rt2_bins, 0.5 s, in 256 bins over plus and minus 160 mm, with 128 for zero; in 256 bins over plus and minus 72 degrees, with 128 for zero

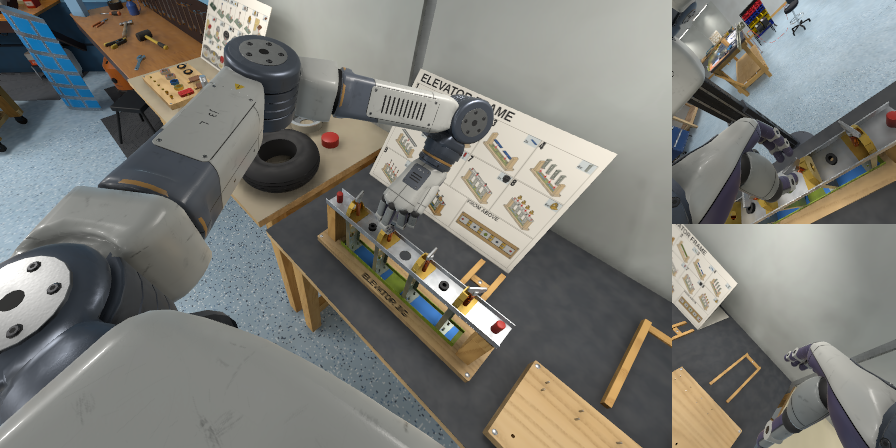R 392 -471 556, 0 0 -100, 100 0 0, 96, tips 15 -12 123, 21 106 124, 4 106 125, -13 107 122, -28 104 102. L 494 153 235, 0 0 -100, 97 -26 0, 22, tips 15 -28 125, 24 -65 125, 6 -65 125, -10 -41 64, -22 -39 58. Base. Camera 112 40 706, 51 34 -79, 56 -83 0

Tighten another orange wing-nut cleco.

0 128 128 128 128 128 128 0 128 128 128 128 128 128 128 128 128 128 128 128 128 128 128 129 129 132 128 127 233 198 128 128 128 128 128 128 128 128 128 128 128 129 128 128 128 128 128 128
